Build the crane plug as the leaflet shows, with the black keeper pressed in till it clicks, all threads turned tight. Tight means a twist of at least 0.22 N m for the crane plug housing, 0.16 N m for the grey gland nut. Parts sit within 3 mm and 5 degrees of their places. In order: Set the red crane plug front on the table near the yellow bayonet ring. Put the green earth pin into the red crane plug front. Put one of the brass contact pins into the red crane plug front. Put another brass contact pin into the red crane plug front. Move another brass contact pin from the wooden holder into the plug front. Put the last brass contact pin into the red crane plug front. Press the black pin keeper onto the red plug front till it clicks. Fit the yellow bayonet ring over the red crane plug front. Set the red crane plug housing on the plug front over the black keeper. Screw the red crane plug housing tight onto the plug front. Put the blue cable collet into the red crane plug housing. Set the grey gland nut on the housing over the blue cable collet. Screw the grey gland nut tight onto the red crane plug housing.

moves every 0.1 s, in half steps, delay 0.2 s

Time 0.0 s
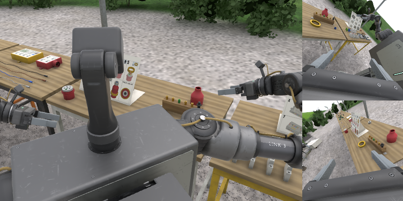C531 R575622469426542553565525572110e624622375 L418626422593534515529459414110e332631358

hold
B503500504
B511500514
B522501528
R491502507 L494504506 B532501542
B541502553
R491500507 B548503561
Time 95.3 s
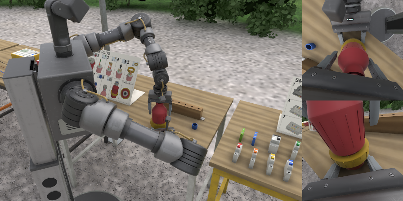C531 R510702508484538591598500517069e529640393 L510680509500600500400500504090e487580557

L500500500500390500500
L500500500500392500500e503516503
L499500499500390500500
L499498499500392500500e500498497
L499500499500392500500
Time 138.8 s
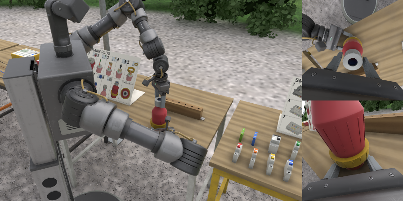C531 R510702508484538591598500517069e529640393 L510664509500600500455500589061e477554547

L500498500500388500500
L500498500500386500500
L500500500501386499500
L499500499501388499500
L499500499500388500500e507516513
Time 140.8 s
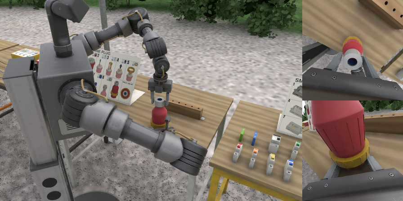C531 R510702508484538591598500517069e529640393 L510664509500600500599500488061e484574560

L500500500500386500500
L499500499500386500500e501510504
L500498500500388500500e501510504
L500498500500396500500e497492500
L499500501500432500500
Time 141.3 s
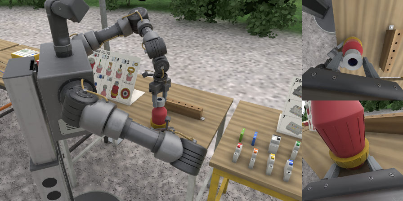C531 R510702508484538591598500517069e529640393 L510664509500600500560500580061e484574560

L497500500500474500500
hold
hold
L500500500500502500485
hold
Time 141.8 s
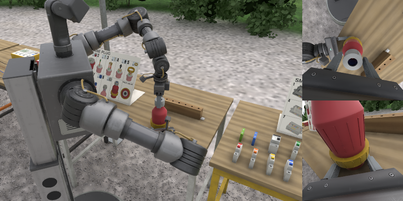C531 R510702508484538591598500517069e529640393 L510664509500600500514500599061e484574560

hold
hold
L500498500500504500500
L500498500500526500500
L499498499500554500496
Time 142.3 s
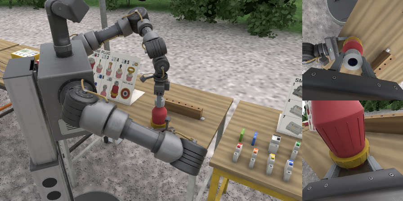C531 R510702508484538591598500517069e529640393 L510664509500600500515500599049e484574560

L497498500499584499500e494482494
L497498500499604499500
L499498499500610500500
L500498500500612500500e493478487
L500498500500612500500
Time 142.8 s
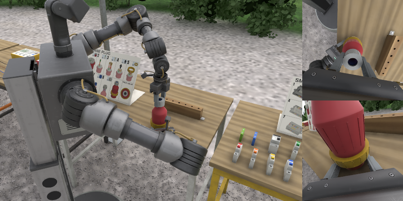C531 R510702508484538591598500517069e529640393 L510664509500600500566500575049e483571559

L500498500500614500500
L497498500500614500500e493478487
L499498501500614500500
L499498501500614500500
L500498500500610500500e493478482
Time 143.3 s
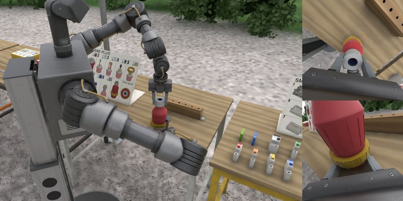C531 R510702508484538591598500517069e529640393 L510664509500600500598500482049e482566556

L500498500500612500500
L499498499500614500500
L500498500500614500500e492478483
L500498500500612500500
L500498500500614500500
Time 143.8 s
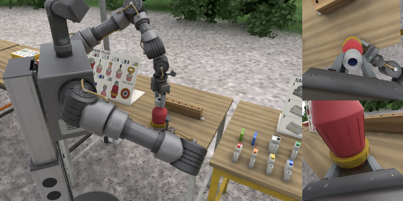C531 R510702508484538591598500517069e529641393 L510665509500600500535500406049e480560552

L500498500500614500500e490478479
L499498501500612500500
L499498501499614499500e496494496
L500498500499614499500
L500498500500614500500e501502501
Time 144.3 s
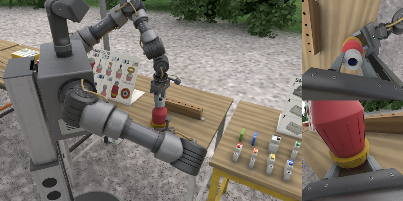C531 R510702508484538591599501517069e529640393 L510665509499600500446500416049e478555547

L499498499501612499500
L499498499500612500500e500502503
L500498500500612500500
L500498500499612499500e501502507
L500498500499614499500e503502506
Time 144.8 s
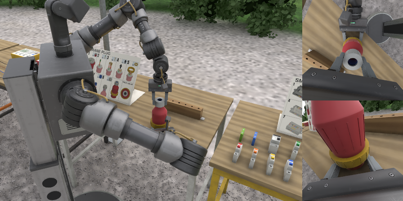C531 R510702508484537591598500517069e529641393 L510665509500600500400500504049e478555547

L500498500500612500500
L499498499500614500500
L499498499500606500500
L497498500500566500500
L499498501499524499500
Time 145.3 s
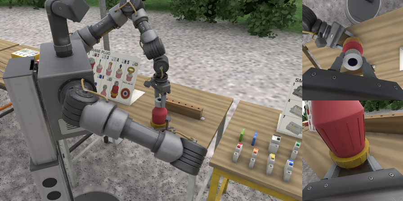C531 R510702508484538591598500517069e529640393 L510665509499600500461500592049e478554546

hold
L500498500500500500500
hold
L499498499
L499498499500500500512
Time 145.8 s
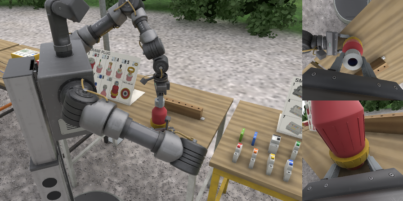C531 R510702509484538591598500517069e529640393 L510665509500600500490500599049e477553545

hold
hold
hold
L499500501500496500500
L499500501500474500500
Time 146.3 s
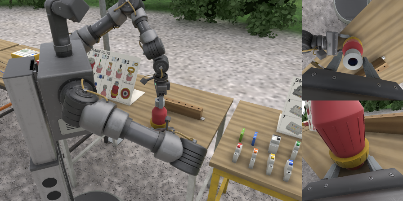C531 R510702508484538591598500517069e529640393 L510665509500600500490500599061e477553545

L499500499500446500500e500504506
L499500499500418500500
L500498500501400499500
L499498501501392499500
L499500501500390500500
